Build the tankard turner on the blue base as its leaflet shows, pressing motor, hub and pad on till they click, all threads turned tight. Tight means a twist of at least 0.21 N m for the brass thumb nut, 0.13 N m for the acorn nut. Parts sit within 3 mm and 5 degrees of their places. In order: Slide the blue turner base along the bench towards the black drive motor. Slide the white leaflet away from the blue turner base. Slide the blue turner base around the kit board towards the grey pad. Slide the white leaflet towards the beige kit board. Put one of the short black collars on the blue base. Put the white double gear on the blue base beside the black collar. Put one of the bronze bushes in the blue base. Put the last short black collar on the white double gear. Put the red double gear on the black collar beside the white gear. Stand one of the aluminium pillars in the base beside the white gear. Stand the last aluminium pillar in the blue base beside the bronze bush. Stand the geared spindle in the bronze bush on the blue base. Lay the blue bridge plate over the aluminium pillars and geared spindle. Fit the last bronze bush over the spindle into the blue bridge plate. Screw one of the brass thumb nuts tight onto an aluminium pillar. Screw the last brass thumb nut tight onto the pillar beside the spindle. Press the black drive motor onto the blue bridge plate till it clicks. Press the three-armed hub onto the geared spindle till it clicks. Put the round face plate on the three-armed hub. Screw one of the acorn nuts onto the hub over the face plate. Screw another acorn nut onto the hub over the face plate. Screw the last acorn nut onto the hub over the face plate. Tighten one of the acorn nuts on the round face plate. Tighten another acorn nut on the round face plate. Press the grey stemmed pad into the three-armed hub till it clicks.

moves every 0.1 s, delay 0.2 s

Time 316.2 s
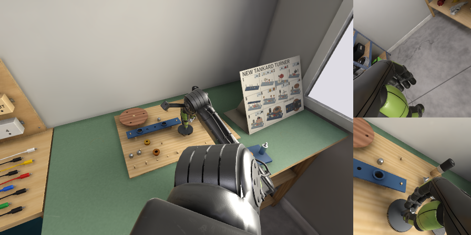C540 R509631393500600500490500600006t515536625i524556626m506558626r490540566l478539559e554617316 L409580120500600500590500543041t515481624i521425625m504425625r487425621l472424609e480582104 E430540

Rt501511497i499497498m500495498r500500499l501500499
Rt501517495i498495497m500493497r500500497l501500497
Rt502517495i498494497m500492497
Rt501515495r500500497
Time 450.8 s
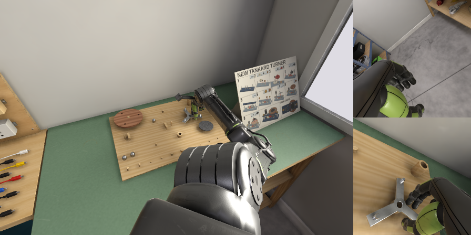C541 R522642422500600501499499600019t515529624i524564625m506563625r490540566l479539560e557604330 L409579120500600500590501543041t515481624i521425625m504425625r487425621l472424609e480582103 E430540

Rt500499500i500499500m500495500
Rt500501500i500499500m500499500
Rt501510497i499496498m500497498r500500498l500500499
Rt502518494i499492497m500495496r500500497l501500497
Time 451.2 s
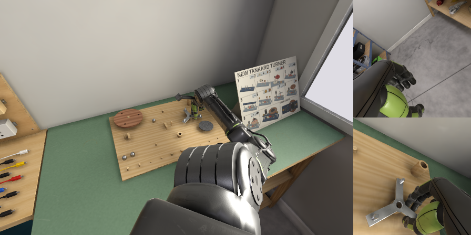C541 R522642422500600501499499600016t515529625i524562626m506559626r490540566l479539560e557604330 L409579120500600500590501543041t515481624i521425625m504425625r487425621l472424609e480582103 E430540

Rt502521493i498490497m499492496
Rr500500497
Rm499491496r500500497l501500497
hold
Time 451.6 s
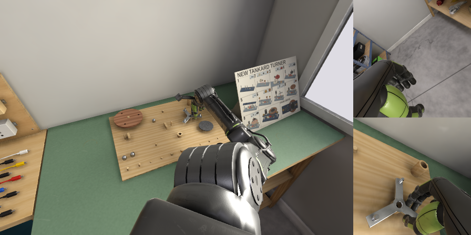C541 R522642422500600501499499600013t515533624i523561625m506560625r490540563l479539557e557604329 L409579120500600500590501543041t515481624i521425625m504425625r487425621l472424609e480582103 E430540

Rr500500497
Rr499500497l500500498
hold
R499495500r500501497l500501498
R499488500
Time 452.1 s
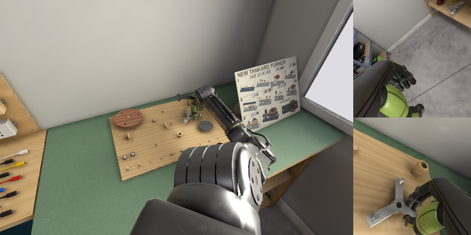C541 R522642422500600501499499600013t515533624i523561626m506560625r490540559l479539554e557604330 L409579120500600500590501543041t515481624i521425625m504425625r487425621l472424609e480582103 E430540

R499479500e505491505
R499471500i499492497r499501499l500501499
R499466499m500497500r499501499
R499466499t499493505i502500502m501502504r500499509l500499508
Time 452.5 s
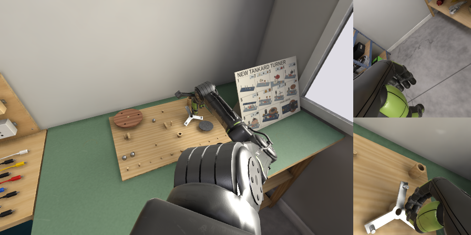C541 R522636422500600501499499600000t516545620i522555624m506553622r491541557l479540552e558601331 L409579120500600500590501543041t515481624i521425625m504425625r487425621l472424609e480582103 E430540

R499479500t499493504m501501503
Rt499496503i501499501m500499502r500499508
Rt500502501i500495500m500496501l500500502
Rt501507498i499496499m499497499r500500499l500500499
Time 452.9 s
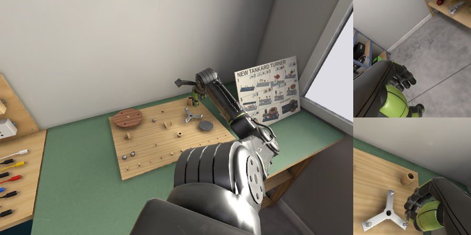C541 R523625422500600501499499600000t515540624i524555626m507554625r490540565l479539559e558598333 L409579120500600500590501543041t515481624i521425625m504425625r487425621l472424609e480582103 E430540

R499499500t501515494i498493497m499494496r500500497l500500497
R500499499t502521492i497490496m499491495l501500497
R503499495499499501500t501511496i499494498m500494498r500500497l501501497
R508500489498499502500t500501500i500498500m501499500r500500497l501501497
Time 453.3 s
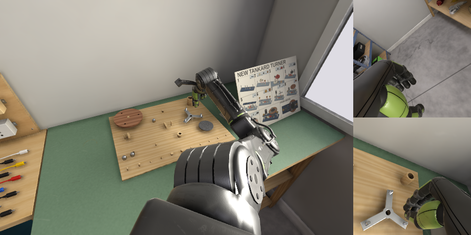C541 R523625421500600501499499600000t515544623i523552625m506551624r490540564l479539558e558598333 L409579120500600500590501543041t515481624i521425625m504425625r487425621l472424609e479582103 E430540

R515500481496498504500t500501500
R523497473495497505500r500501498l500500498
R531494466495496506500m499499500l500500499
R537489460497495506500t500503499e522506465
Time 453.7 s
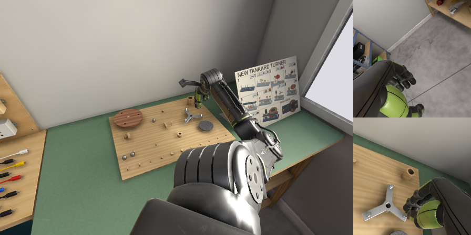C541 R528625415495600496496504600000t515543624i524552626m507551625r490540561l479540555e563601326 L409579120500600500590501543041t515481624i521425625m504425625r487425621l472424609e480582103 E430540

R543483454498494505500e525503459
R546477449499494503500l500500501e524500456
R545473447501493501500e521498455
R543470445502493499500e520495454
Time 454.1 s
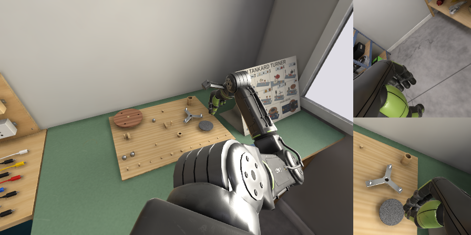C541 R545619397488599492489506599000t515543624i524552626m506551625r490541560l479540554e572603309 L409579120499600500590501543041t515481624i521425625m504425625r487425621l472424609e479582103 E430540

R540468446503493497500t500503499m501498499e518492455
R534468449503493495500
R526471454503493494500
R519477463502495494500
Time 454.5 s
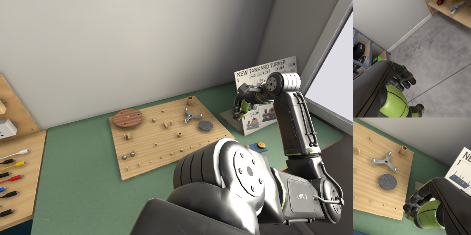C540 R564606374491600496479502598000t515543624i524552626m506551625r490541560l479540555e580600291 L408579120500600500590501543041t515481624i521425625m504425625r487425621l472424609e479582104 E430540

R512483473501496495500
R506489485501497496500
R502496495m499498499
hold
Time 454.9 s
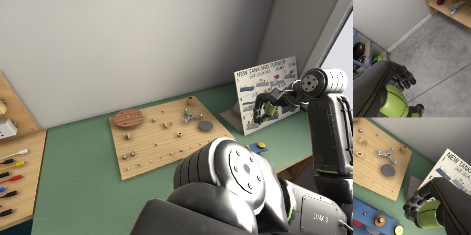C540 R572597359499600500472500596000t515543624i524552626m507551625r490541560l479540555e582597281 L408579120500600500590500543041t515481624i521425625m504425625r487425621l472424609e479582104 E430540

hold
hold
hold
hold
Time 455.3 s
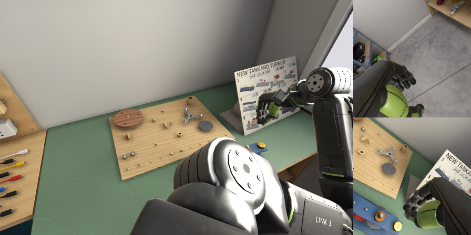C540 R572597359500600500471500596000t515543624i524552626m506551625r490541560l479540555e582597281 L408579120500600500590500543041t515481624i521425625m504425625r487425621l472424609e479582104 E430540

hold
hold
R499500502
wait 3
R500508501e494510501
R500517501e487520502
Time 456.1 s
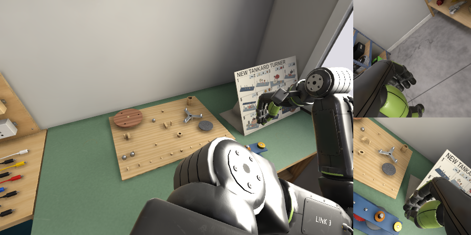C540 R572597359500600500472500596000t515543624i524552626m506551625r490541560l479540555e582597281 L408579120500600500590500543041t515481624i521425625m504425625r487425621l472424609e479582104 E430540

R500524501e485521498
R499528501e487518492
R499530500e487516489
R500528500
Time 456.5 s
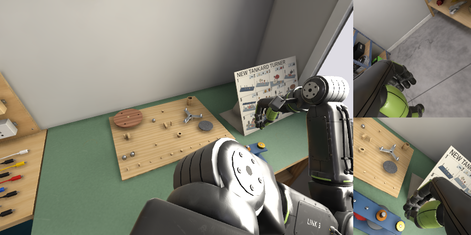C540 R572605359500600500471500596000t515543624i524552626m506551625r490541560l479540555e577605280 L408579120500600500590500543041t515481624i521425625m504425625r487425621l472424609e479582104 E430540

R500523501
R499518501
R499509501
hold
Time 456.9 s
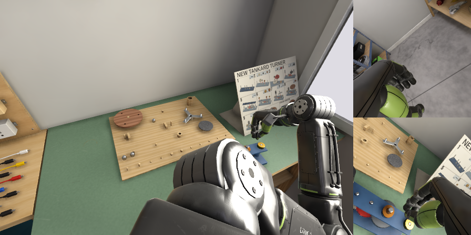C540 R572616359500600500471500596000t515543624i524552626m506551625r490541560l479540555e572610277 L408579120500600500590500543041t515481624i521425625m504425625r487425621l472424609e479582104 E430540

hold
hold
R499489501t500501499i500499499m500500499r500500501
R498479505500501500500t500493500i501507500m501508500r500500502l500500502
R493475520500503500500t500483500i500515500m501517500r500498503
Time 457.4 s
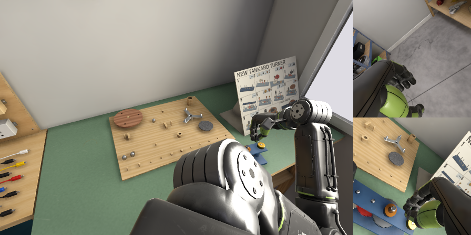C540 R572618359500600500472500596000t515543624i524552626m506551625r490541560l479540555e573610277 L408579120500600500590500543041t515481624i521425625m504425625r487425621l472424609e479582104 E430540

R488476537499504500500t500481501i501517501m500519501r500498503
R485478548499505500500i499513500r500499503l500500502
R483479553500506500500
R480482554500506500500
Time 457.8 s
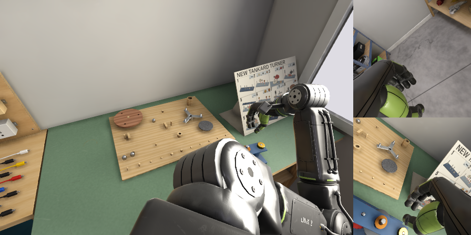C540 R569607370500600500476500597025t515527624i525567626m506568625r490539563l478540557e578603292 L408580120500600500590500543041t515481624i521425625m504425625r487425621l472424609e479582104 E430540

R477485553501507500500t500499500r500501501l500500501
R472493551501507500500r500501501l501499502
R467502547501507500500
R462513541501507499500
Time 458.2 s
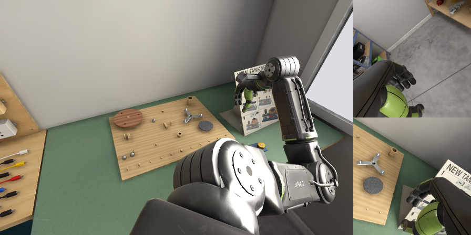C540 R560600392499600499485501599033t515523625i523570625m506571626r490540565l478540558e576595313 L408579120500600500590500543041t515481624i521425625m504425625r487425621l472424609e479582103 E430540

R458521535501506499500
R456526530501506500500
R456529526501506500500
R455531525501506500500
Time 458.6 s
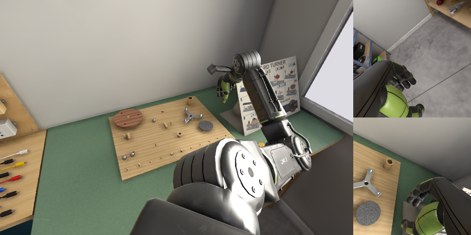C541 R544607409500600499495501600033t515523625i523570625m506571626r490540566l479539560e569594325 L408579120500600500590500543041t515481624i521425625m504425625r487425621l472424609e479582103 E430540

R458531524501505501500
R468533518501504501500
R480535511
R491531504
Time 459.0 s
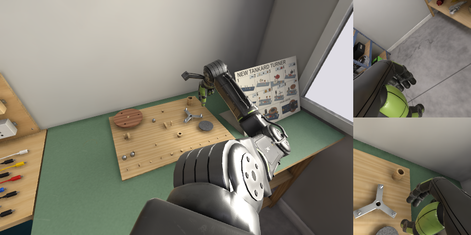C541 R526620420500600499503501600033t515523625i523571625m506571626r490540566l479539560e561595333 L409579120500600500590500543041t515481624i521425625m504425625r487425621l472424609e480582103 E430540

R497523500
R499512499
hold
hold
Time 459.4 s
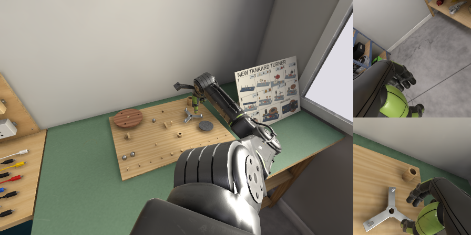C541 R523632421500600500504500600033t515523625i523570625m506571626r490540566l479539560e559598332 L409579120499600500590501543041t515481624i521425625m504425625r487425621l472424609e480582103 E430540

hold
hold
hold
R499499499
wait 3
Re496504500
R500499500e486516498
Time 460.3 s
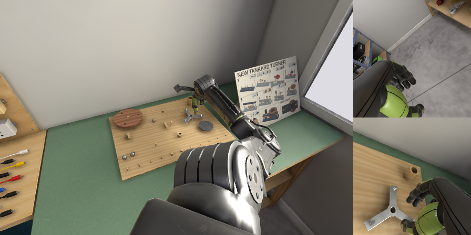C541 R522632421499600500504500600033t515523625i523570625m506571626r490540566l479539560e559598332 L409579120500600500590501543041t515481624i521425625m504425625r487425621l472424609e480582103 E430540

Re477526497
Re471528497
R499499500500501499500e469525498
Re467521499
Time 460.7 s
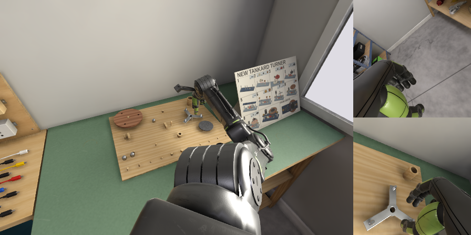C541 R523632421499600500504500600033t515523625i523570625m506571626r490540566l479539560e551608331 L409579120500600500590501543041t515481624i521425625m504425625r487425621l472424609e479582103 E430540

R500499500e465519499
R499501500
hold
R499499502
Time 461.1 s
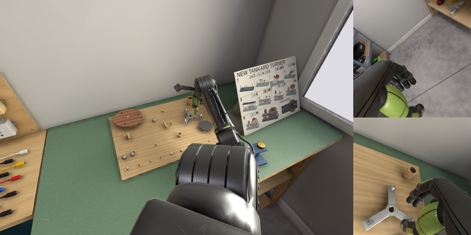C540 R523632421500600500505500600033t515523625i523570625m506571626r490540566l479539560e545611331 L409579120499600500590501543041t515481624i521425625m504425625r487425621l472424609e479582104 E430540

hold
hold
hold
hold
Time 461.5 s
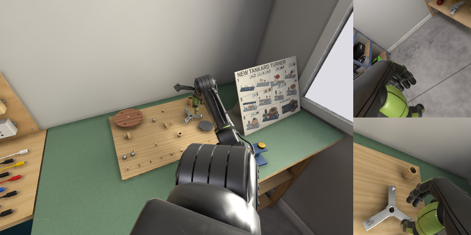C540 R523632421500600500505500600033t515523625i523570625m506571626r490540566l479539560e546611331 L409579120500600500590500543041t515481624i521425625m504425625r487425621l472424609e479582103 E430540

R500499501501500500500e509494500
R500498502e518487501
R500498501501499500500e523482502
R498499500e524479502
R497501499e521478503
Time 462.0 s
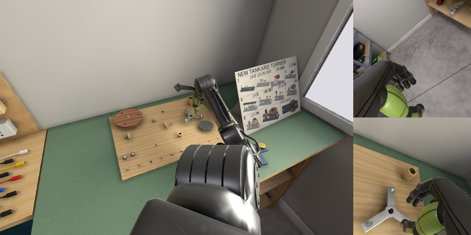C541 R523631422500600501504499600033t515523625i523570625m506571626r490540566l479539560e552606331 L409579120500600500590501543041t515481624i521425625m504425625r487425621l472424609e480582103 E430540

R496502498499500500500e516481503
R497502498e510487502
R498500499499500500500e505494501
hold
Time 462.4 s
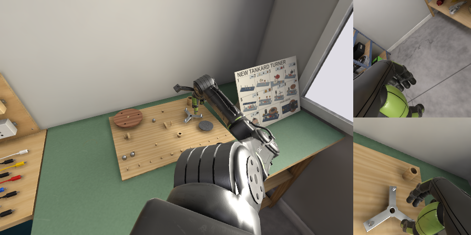C541 R522632421500600501504499600033t515523625i523570625m506571626r490540566l479539560e559598332 L409579120500600500590501543041t515481624i521425625m504425625r487425621l472424609e479582103 E430540

hold
R499499500
R499500500t500504500i500496500m500496500
R500505500500501500500t500505499i500498500m500497499l500500499
R501512500500502500500t500503500i500498500m500497500
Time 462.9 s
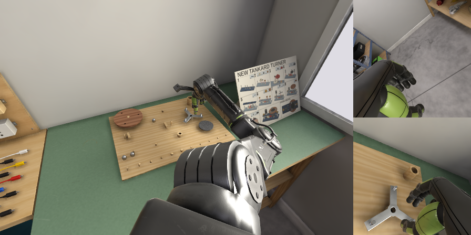C541 R522632421500600500504500600033t515523625i523570625m506571626r490540566l479539560e559598332 L409579120500600500590501543041t515481624i521425625m504425625r487425621l472424609e479582103 E430540

R501517500500503500500t500506499i500497500m500497499
R501518500t499500500i500499500m500499500
R501516500500501500500
R500512500l500500501
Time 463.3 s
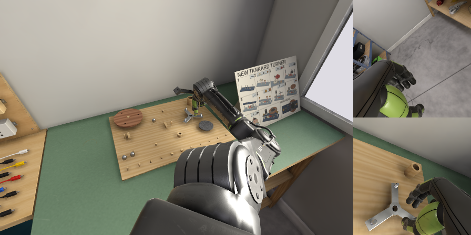C541 R523638421500600500507500600023t515529624i523567625m506567625r490540566l479539559e559600331 L409579120500600500590501543041t515481624i521425625m504425625r487425621l472424609e479582103 E430540

R499507500t500499500
hold
R499499500
hold
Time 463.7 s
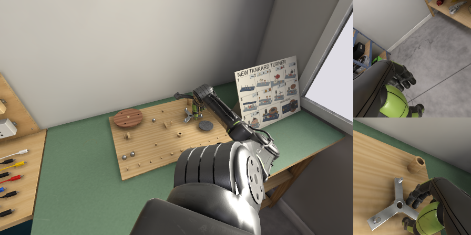C541 R523642421500600500508500600025t515527624i523567625m506567625r490540566l479539560e558601331 L409579120500600500590501543041t515481624i521425625m504425625r487425621l472424609e479582103 E430540

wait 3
R500499500
hold
hold
Rt500503500i500496500m500497500
Rt500504500i500495500m500495500
Rt500504500i500495500
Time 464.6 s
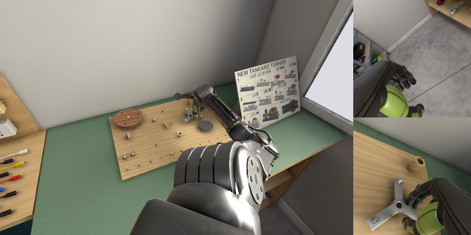C541 R523642421500600500508500600025t515527624i523567625m506567625r490540566l479539560e558601330 L409579120500600500590501543041t515481624i521425625m504425625r487425621l472424609e479582103 E430540

Rt500504500i500495500m500495500
Rt500503500i500494500m500495500
Rt500499500i500499500m500498500
Rt501506498i499497498m500498498l500500499
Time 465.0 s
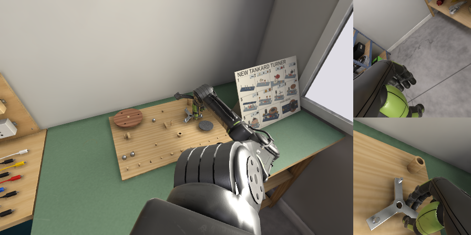C541 R524642421500600500508500600016t515531624i524562626m506562625r490540566l479539560e558601330 L409579120500600500590501543041t515481624i521425625m504425625r487425621l472424609e479582103 E430540

Rt502515495i499494497m500496497r500500497l500500497
Rt502521493i499491497m500493496l501500497
Rm500492497
Ri498490497r500500497l501501497
